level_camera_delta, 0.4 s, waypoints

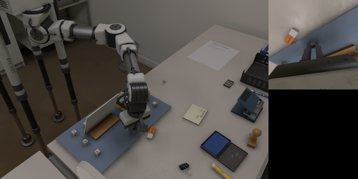R 1 708 573, -7 99 12, -85 0 -53, 16. Camera 1494, 0 65 76, 100 -1 0

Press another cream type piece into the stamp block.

R501488502500502500484
